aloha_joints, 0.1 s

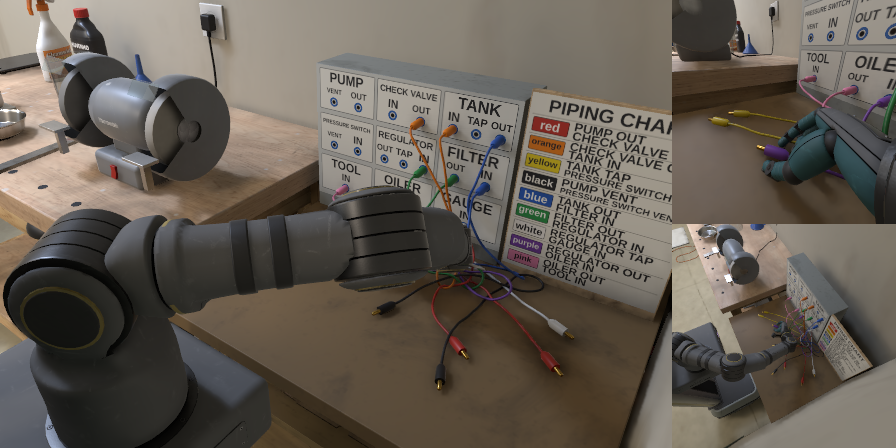R joints 53 81 52 77 6 53 -57, 507 29 11, -38 60 -70, 79 61 9, 15, tips 15 20 104, 13 59 105, 5 36 62. Torso joints 544. Base. Camera -118 -407 550, 69 51 -51, 59 -81 -1
[0.923, 1.406, 0.905, 1.352, 0.101, 0.933, -0.992, 0.18, 0.015, 0.020, 0.104, 0.013, 0.059, 0.105, 0.005, 0.036, 0.062, 0.544, 0.000, 0.000, 0.000]

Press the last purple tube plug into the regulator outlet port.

[0.925, 1.411, 0.904, 1.356, 0.100, 0.927, -0.998, 0.17, 0.012, 0.022, 0.105, 0.013, 0.056, 0.105, 0.005, 0.036, 0.062, 0.543, 0.000, 0.000, 0.000]
